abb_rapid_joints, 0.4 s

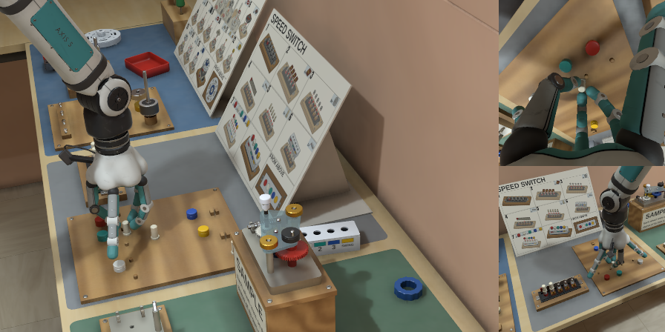R joints -25 42 109 0 29 29, 512 212 837, 0 0 -100, 100 -8 0, 16, tips 0 -16 147, 111 -36 131, 9 13 147, -10 14 147, -111 -36 131. Torso joints 720. Camera 335 -1027 1642, 28 82 -50, 93 -35 -6
MoveAbsJ [-25.0,41.9,108.7,0.3,29.3,29.3], vmax, fine, tool0;
g_MoveTo 16.4;
Set_thumb [0.0,-15.9,146.8];
Set_index [111.3,-36.3,130.6];
Set_middle [9.1,12.7,147.2];
Set_ring [-9.9,14.0,147.0];
Set_little [-110.7,-35.9,131.2];
Set_torso [719.6];

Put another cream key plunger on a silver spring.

MoveAbsJ [-24.9,42.3,108.7,0.4,28.8,29.3], vmax, fine, tool0;
g_MoveTo 0.0;
Set_thumb [0.0,-12.0,146.9];
Set_index [112.8,-36.9,129.1];
Set_middle [6.2,8.2,146.6];
Set_ring [-4.4,6.4,147.2];
Set_little [-112.8,-36.5,129.1];
